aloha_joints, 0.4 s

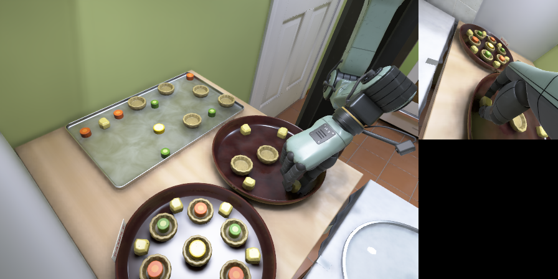R joints -23 7 120 -29 -99 39, 558 108 35, 3 -1 -100, 88 -47 3, 9, tips 19 37 149, 21 77 150, 9 53 80, -14 50 71. Torso joints 549. Base. Camera 969 167 511, -54 -44 -71, -68 73 7
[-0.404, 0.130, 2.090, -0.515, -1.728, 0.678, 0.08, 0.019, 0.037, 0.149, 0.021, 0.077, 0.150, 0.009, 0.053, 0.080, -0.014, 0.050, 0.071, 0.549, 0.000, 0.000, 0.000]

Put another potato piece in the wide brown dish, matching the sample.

[-0.404, 0.124, 2.083, -0.513, -1.715, 0.684, 0.10, 0.019, 0.035, 0.149, 0.021, 0.079, 0.150, 0.008, 0.053, 0.080, -0.014, 0.050, 0.071, 0.549, 0.000, 0.000, 0.000]
